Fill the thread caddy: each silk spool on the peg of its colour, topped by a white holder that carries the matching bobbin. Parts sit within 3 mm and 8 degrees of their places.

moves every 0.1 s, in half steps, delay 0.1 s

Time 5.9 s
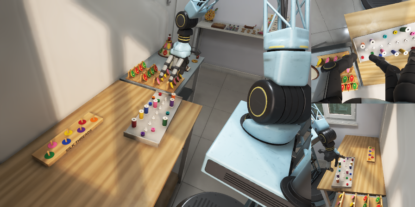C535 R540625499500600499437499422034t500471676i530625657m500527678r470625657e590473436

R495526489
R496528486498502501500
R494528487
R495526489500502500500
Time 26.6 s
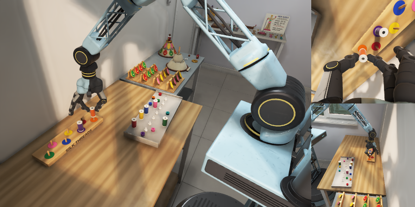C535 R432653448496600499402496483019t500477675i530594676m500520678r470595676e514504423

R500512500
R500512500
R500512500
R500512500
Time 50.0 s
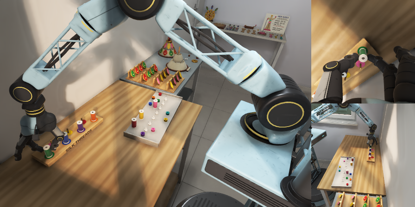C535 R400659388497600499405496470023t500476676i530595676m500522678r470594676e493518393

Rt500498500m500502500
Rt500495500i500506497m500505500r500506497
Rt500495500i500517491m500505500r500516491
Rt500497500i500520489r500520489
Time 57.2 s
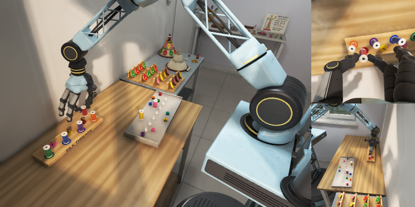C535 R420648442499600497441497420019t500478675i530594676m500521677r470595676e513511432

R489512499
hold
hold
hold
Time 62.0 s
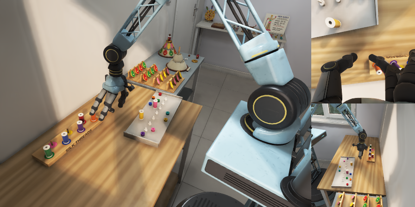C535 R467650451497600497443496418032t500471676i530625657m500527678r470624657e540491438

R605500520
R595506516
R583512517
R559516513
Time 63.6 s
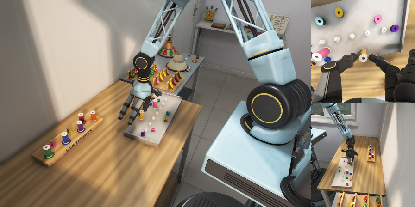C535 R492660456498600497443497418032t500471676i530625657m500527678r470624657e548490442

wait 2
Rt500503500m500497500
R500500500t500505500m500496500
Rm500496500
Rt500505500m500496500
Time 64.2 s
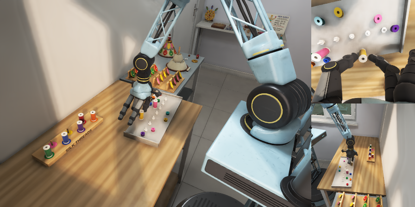C535 R492660456498600497443497418027t500474676i530625657m500524678r470624657e547490442

Rt500501500m500499500
Rt500503499i500499501m500495498r500499501
Rt500507498i500494505m500489496r500493506
Rt500510496i500493506m500484494
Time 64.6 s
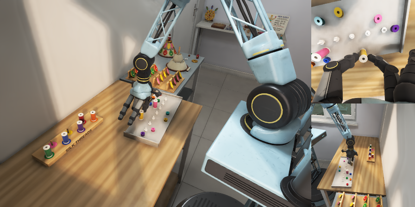C535 R492660456498600497443497418022t500476676i530624657m500521677r470624657e547490442

R500492500i500492506m500486495r500492506
R498480499t500510497i500492506r500492506
R484460494i500492506m500486495r500492506
R468440488t500509497i500492505r500492505
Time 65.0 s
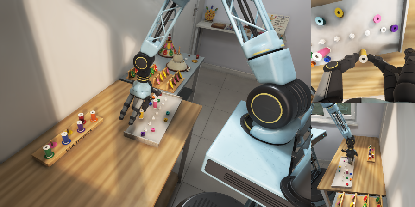C535 R491657456498600497443497418020t500478675i530615665m500520677r470614665e549488440

R444436478i500492505r500492505
R423448469i500492505r500492505
R409468462i500492505r500492505
R404488459i500492505r500492505
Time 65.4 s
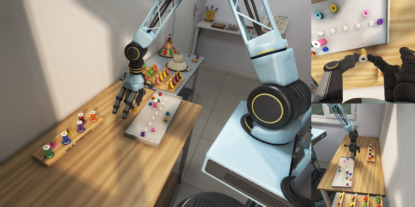C535 R478645450498600497443497418020t500478675i530605671m500520677r470605671e547485434

R402498460i500492504r500494503
R400500460
R400500460
R403500462i500497501r500497501
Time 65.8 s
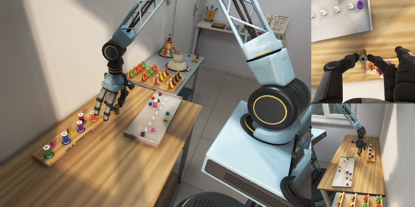C535 R457644442499600497442497418020t500478675i530597675m500520677r470597675e534491431

R403500462
R402500460
R402500460
R402500460
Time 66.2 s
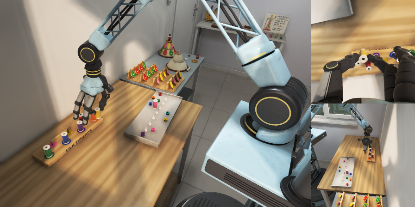C535 R436644433499600497442497418019t500478675i530594676m500520677r470595676e521499427

R403500462
R405500461
R416508466
R435522474
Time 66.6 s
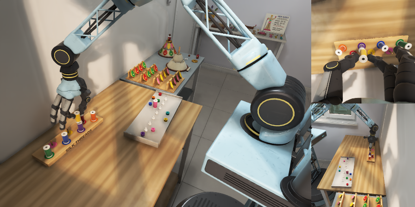C535 R415645425499600497442497418019t500478675i530594676m500520677r470595676e509509423

R459530484
R479528491
R493520496
hold
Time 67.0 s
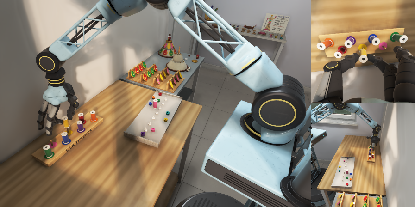C535 R408650422499600497442497418019t500478675i530594676m500520677r470595676e504516421

hold
hold
hold
R502502501
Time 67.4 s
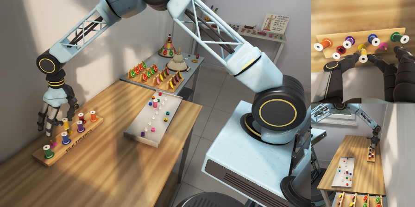C535 R408651422498600497443497418019t500478675i530594676m500520677r470595676e504516421

R503504503
R503508503
R502510501
R502512499
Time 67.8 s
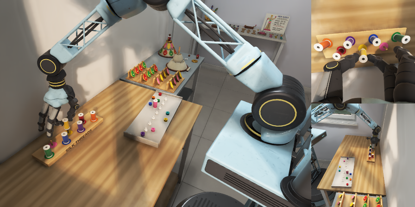C535 R408652422498600497443497418019t500478675i530594676m500520677r470595676e503516422

R500512500
R500512500
R500512500
R502510499
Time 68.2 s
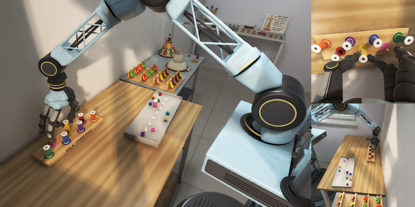C535 R408655422498600497443497418019t500478675i530594676m500520677r470595676e503518422

R500510500
R500512500
R500512500
R500512500
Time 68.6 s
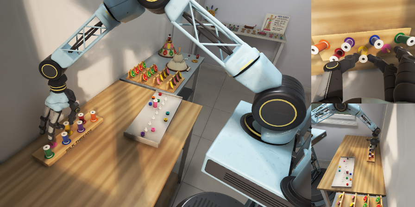C535 R408657422498600497443497418020t500478675i530594676m500520677r470595676e502519422

R500510500
R500510500
hold
hold
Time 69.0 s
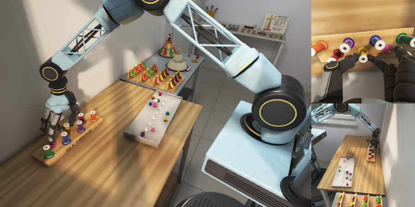C535 R408659422498600497443497418019t500478675i530594676m500520677r470595676e501520422

hold
Rt500506498m500491497
Rt500501500m500498500
Rt500499500m500501500
hold
Rt500499500
Rt500499500m500501500
Rt500496500m500503500
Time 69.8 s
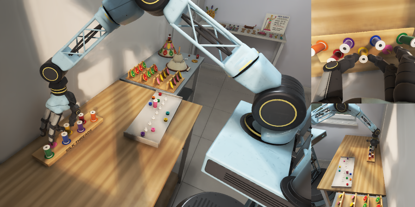C535 R408660422498600497443497418023t500476675i530594676m500522677r470595676e501520422

Rm500503500
Ri500504498r500504498
Rt500498500i500515492m500502500r500516492
R502496499t500498500i500517491r500517491
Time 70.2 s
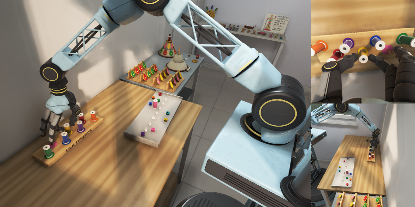C535 R408660422498600497443497418029t500473675i530596675m500525677r470597675e501520422

R500484500i500520487r500516490
R501470502i500517488m500501501r500512491
R503458503r500512491
R512456505i500507495r500509492
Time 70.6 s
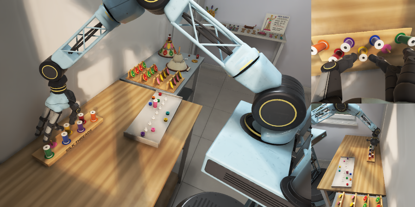C535 R408655422498600497443497418032t500471675i530619661m500527678r470617664e503517422

R526470514i500503497r500506495
R545486527
R565498541
R579498549i500505496
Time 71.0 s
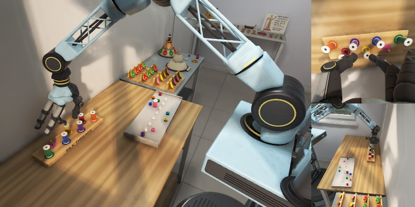C535 R415650426498600498443497418033t500471675i530620661m500527678r470625657e510510425

R590500550i500505496
R593500552
R591500554
R591498554
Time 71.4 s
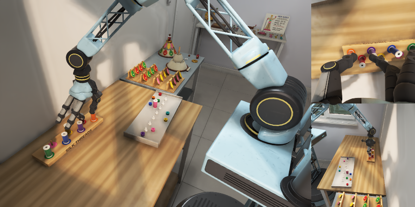C535 R434650437497600497443496418033t500471675i530624658m500527678r470625657e521502431

R591498554
R593500552
R591500552
R591500554
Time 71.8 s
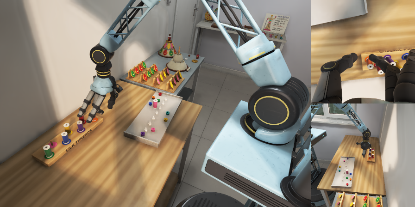C535 R454650449498600497443496418033t500471675i530624657m500527678r470625657e534495437

R591500554
R591500552
R591500552
R591500552
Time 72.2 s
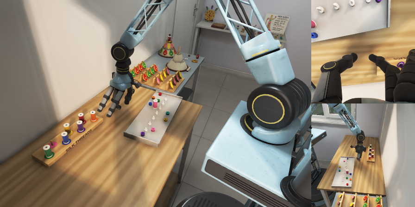C535 R473650460498600497443496418033t500471675i530624657m500527678r470625657e546491442

R591498554
R593500554
R591500554
R588502551
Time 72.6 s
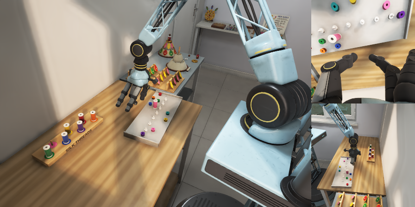C535 R493650471498600497443496418033t500471675i530624657m500527678r470625657e559488447

R578508545
R566514538
R545516527
R527514516
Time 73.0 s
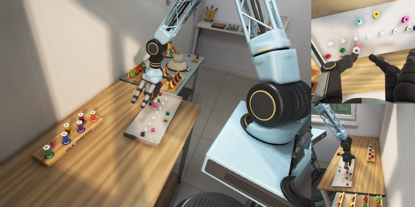C535 R508652481498600497443496418033t500471675i530624657m500527678r470625657e567488451

R512508505
hold
R500500500
hold
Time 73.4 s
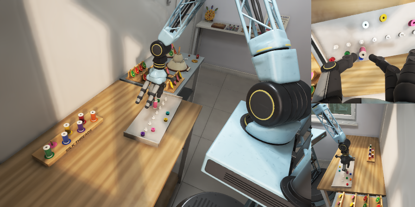C535 R511654482498600497443496418033t500471675i530624657m500527678r470625657e567488451

R500502500
R500512500
R500522500
R500526500
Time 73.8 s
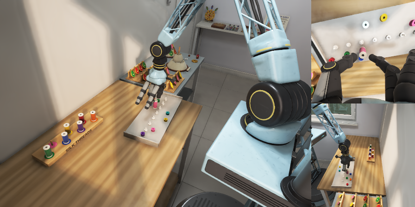C535 R511656482498600497443497418033t500471675i530624657m500527678r470625657e566490453

R500522500
R500516500
R500510500
hold
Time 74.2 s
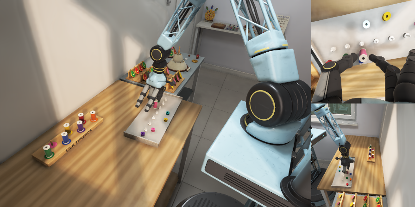C535 R511660482498600497443497418033t500471675i530624657m500527678r470625657e564492454

hold
Rm500499500
Rt500503501m500495500
Rt500504501m500494500
Rt500504500
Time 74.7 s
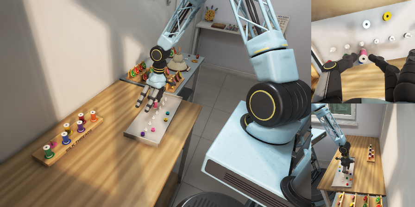C535 R511660482498600497443497418028t500473676i530624657m500524678r470625657e564492454

Rt500506500m500496500
Rt500503499m500496499
Rt500506498i500497502m500490497r500497502
Rt500509497i500493506m500484494r500493506
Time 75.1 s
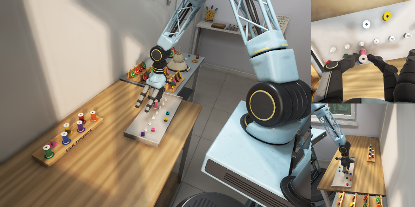C535 R511660482498600497443497418021t500476676i530624658m500521678r470624658e564492454

Rt500510496i500493506m500484493r500493506
R498490499t500511496i500492506m500484494r500492506
R495478497i500492506r500492506
R482456488i500492506r500492506
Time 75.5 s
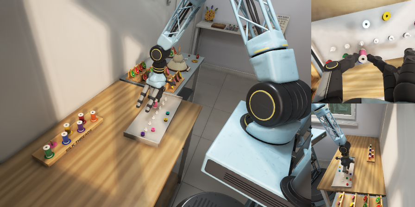C535 R510658482498600497443497418019t500477675i530614666m500519678r470614665e565491453

R467436476i500492505r500492505
R446436461i500492505r500492505
R428450449i500493504r500492505
R416472442i500493504r500492504
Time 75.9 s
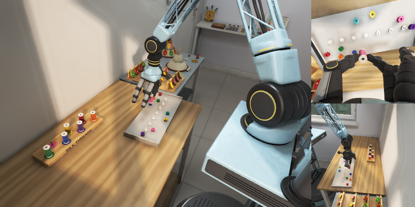C535 R500646474498600498443497418019t500477675i530605671m500519678r470605671e563484445

R411490439
R411498439i500495502r500496502
R413500438r500495502
R413500436i500497501
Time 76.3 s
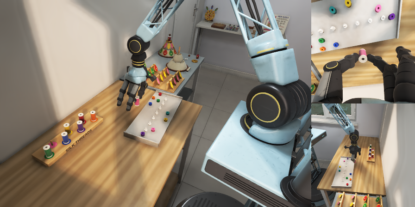C535 R481644461498600497442497418019t500477675i530598675m500519678r470598675e552486439

R413500436i500496502
R411500439
R413500438
R413500438
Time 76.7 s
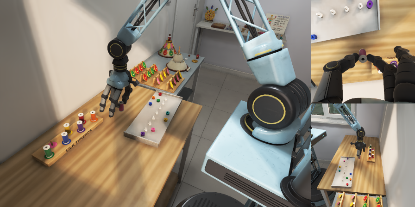C535 R462644448499600497442497418019t500477675i530595676m500519678r470595676e539489434

R411500437
R413500438
R413500438
R413500438
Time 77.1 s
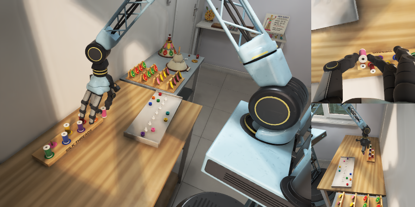C535 R443644434499600497442497418019t500477675i530594677m500519678r470595676e527495428

R411500437
R413500436
R413498436
R411498439
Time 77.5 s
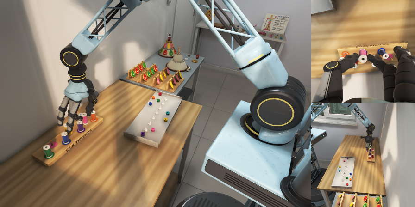C535 R424644421499600497442497418019t500477675i530594677m500519678r470595676e515502421

R411500439
R413500438
R417500439
R430510448
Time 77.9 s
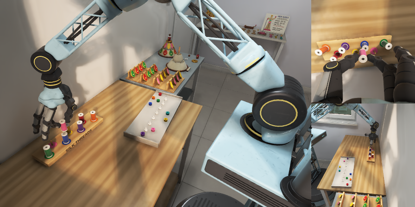C535 R406644408499600497442497418019t500477675i530594677m500519678r470595676e503512414

R446524463
R467530478
R483528490
R495518497
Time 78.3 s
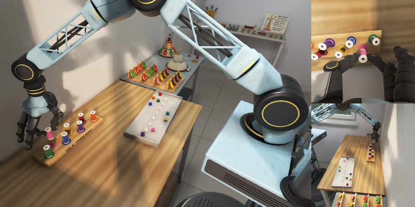C535 R397650402499600497442497418019t500477675i530594677m500519678r470595676e496520410

hold
hold
hold
hold
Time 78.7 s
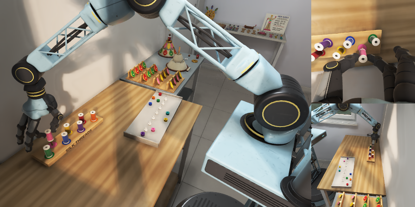C535 R397651402498600497443497418019t500477675i530594677m500519678r470595676e496520410

R500502500
R500506500
R502510499
R502512499
R500512500
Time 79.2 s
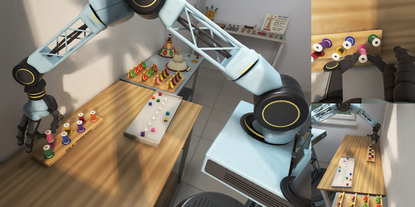C535 R397652402498600497443497418019t500477675i530594677m500519678r470595676e496521410

R500512500
R501512502
R501510502
R500510500
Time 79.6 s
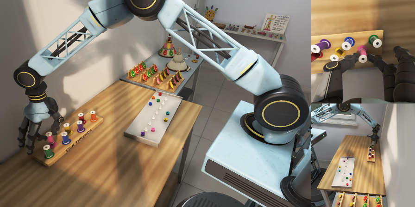C535 R397655402498600497443497418019t500477675i530594677m500519678r470595676e495522410

R502510499
R502512499
R500510500
R500512500
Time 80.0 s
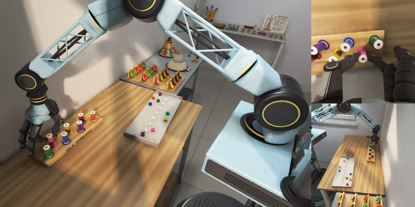C535 R397658402498600497443497418019t500477675i530594677m500519678r470595676e494523410

R500512500
R500510500
hold
hold
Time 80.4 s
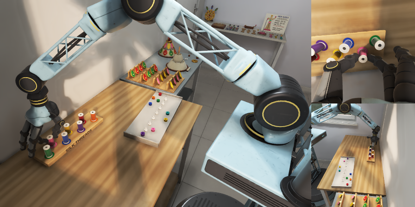C535 R397659402498600497443497418021t500476676i530594677m500520678r470595676e494525410

hold
Rt500506498m500491497
Rt500501500m500499500
Rt500499500m500501500
hold
Rt500499500m500501500
Rt500499500
Rt500495500m500504500
Rt500494500i500515492m500506500r500514493
Ri500522487m500505500r500520489
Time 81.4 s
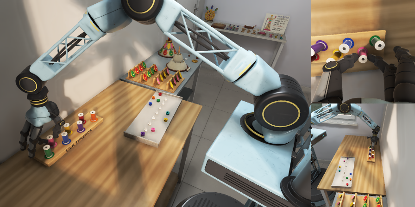C535 R397659402498600497443497418027t500473676i530595676m500523678r470595676e494525410

Rt500499500i500523486r500522486
R500494500i500516489r500515489
R500482500i500510492r500511491
R502468501
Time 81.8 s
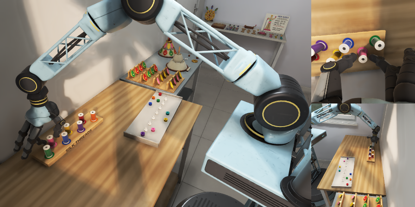C535 R397659402498600497443497418033t500470676i530621661m500527678r470619662e494524410

R505454503i500503497r500504496
R515454508500502500500i500504496
R531472516500504500500r500502499
R553490527498506501500
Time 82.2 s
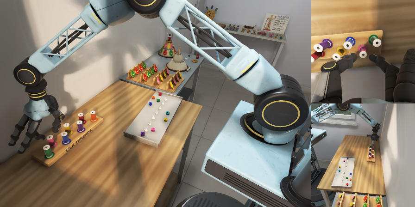C535 R399650403498600498442497419033t500471676i530622660m500527678r470624657e498517411

R576498536498508501500
R590498544500510500500i500505496
R597498546500510500500
R598500548498510499500i500503497
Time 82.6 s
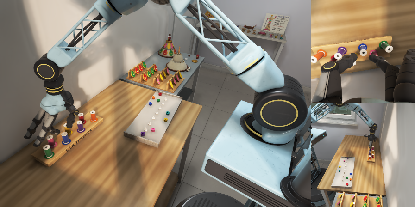C535 R416650411497600497437496423033t500471676i530624658m500527678r470625657e509506416

R600500548498510499500
R600498548499510498500i500499500
R599498546499510498500
R598500548499510498500
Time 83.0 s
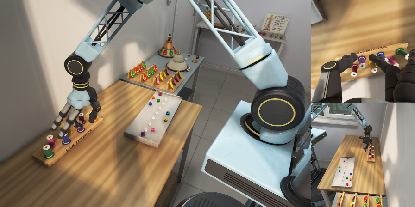C535 R437650421496600497431495427033t500471676i530624657m500527678r470625657e521496421

R598500550500510500500i500501500
R600500548498510501500i500500501
R600500548498510499500i500500501
R598500548499510498500
